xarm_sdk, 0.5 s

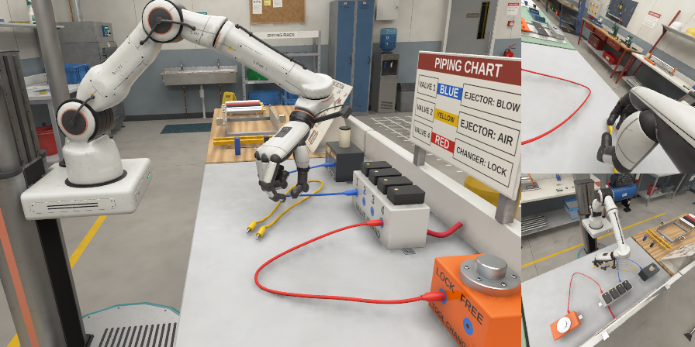R 589 -253 81, 3 -17 -98, -85 -53 6, 7, tips 24 46 154, 25 87 157, 9 61 106, -14 57 94, -30 55 85. Base. Camera 456 -1100 460, 8 94 -34, 100 -9 -3
arm.set_servo_cartesian([588.9, -253.3, 80.9, 176.2, -9.4, -57.4])
arm.set_gripper_position(44)
arm.move_thumb(24.4, 45.9, 154.1)
arm.move_index(24.9, 87.1, 157.0)
arm.move_middle(9.3, 61.4, 105.5)
arm.move_ring(-14.3, 57.0, 93.7)
arm.move_little(-30.5, 55.5, 84.7)
base.move(0.0, 0.0, 0.0)

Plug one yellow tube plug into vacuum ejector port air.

arm.set_servo_cartesian([565.4, -252.1, 71.9, 173.1, -8.9, -77.2])
arm.move_thumb(24.5, 45.5, 154.1)
arm.move_index(24.9, 87.6, 156.8)
arm.move_middle(9.2, 61.5, 105.7)
arm.move_ring(-14.6, 57.2, 93.1)
arm.move_little(-29.7, 55.6, 83.9)
base.move(0.0, 0.1, 0.0)
